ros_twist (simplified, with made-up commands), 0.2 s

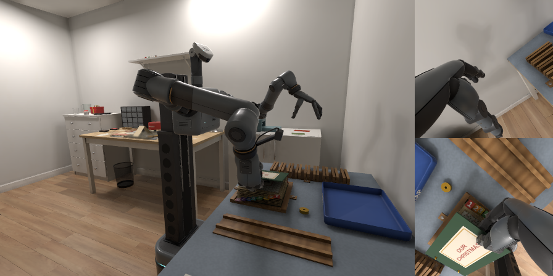R 500 -410 90, -1 89 -45, 2 -45 -89, 1, tips 17 37 123, 24 55 125, 6 55 124, -14 43 56. L 598 154 233, 0 0 -100, -100 0 0, 96, tips 17 13 122, 29 -106 123, 6 -107 125, -18 -107 121. Base. Camera 655 -1051 348, -46 87 -19, 89 46 -3

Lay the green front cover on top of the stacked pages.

right_twist: {linear: {x: -0.002, y: 0.003, z: -0.018}, angular: {x: -0.67, y: -0.03, z: 0.00}}
right_gripper: {position: 0.002}
right_thumb: {thumb_x: 0.000, thumb_y: -0.017, thumb_z: 0.001}
right_index: {index_x: 0.003, index_y: 0.022, index_z: 0.001}
right_middle: {middle_x: 0.000, middle_y: 0.017, middle_z: 0.001}
right_ring: {ring_x: 0.000, ring_y: -0.003, ring_z: 0.005}
left_twist: {linear: {x: 0.000, y: 0.000, z: 0.000}, angular: {x: 0.00, y: 0.00, z: 0.00}}
left_gripper: {position: 0.096}
left_thumb: {thumb_x: 0.000, thumb_y: 0.000, thumb_z: 0.000}
left_index: {index_x: 0.000, index_y: 0.000, index_z: 0.000}
left_middle: {middle_x: 0.000, middle_y: 0.000, middle_z: 0.000}
left_ring: {ring_x: 0.000, ring_y: 0.000, ring_z: 0.000}
cmd_vel: {linear: {x: 0.000, y: 0.000}, angular: {z: 0.00}}
